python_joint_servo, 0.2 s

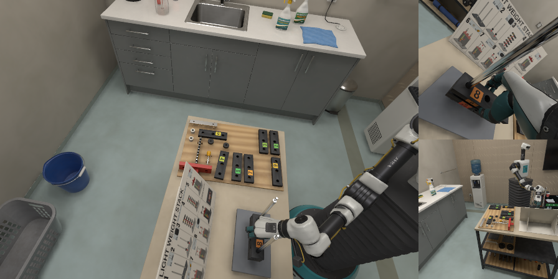R joints 36 -10 60 -39 -72 47, 616 -226 116, -4 -9 -100, 76 -65 3, 43, tips 15 18 124, 25 76 126, 5 76 125, -10 43 56, -22 42 51. Torso joints 410. Base. Camera 956 -175 1048, -36 -48 -80, -85 51 7
arm.servo_j([0.631, -0.168, 1.053, -0.686, -1.263, 0.817])
arm.gripper.move(0.043)
arm.move_thumb(0.015, 0.018, 0.124)
arm.move_index(0.025, 0.076, 0.126)
arm.move_middle(0.005, 0.076, 0.125)
arm.move_ring(-0.010, 0.043, 0.056)
arm.move_little(-0.022, 0.042, 0.051)
torso.move(0.410)
base.move(0.000, 0.000, 0.000)

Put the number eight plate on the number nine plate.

arm.servo_j([0.627, -0.165, 1.036, -0.687, -1.245, 0.829])
arm.gripper.move(0.028)
arm.move_thumb(0.018, 0.049, 0.115)
arm.move_index(0.023, 0.059, 0.122)
arm.move_middle(0.005, 0.060, 0.120)
arm.move_ring(-0.011, 0.043, 0.056)
arm.move_little(-0.021, 0.042, 0.051)
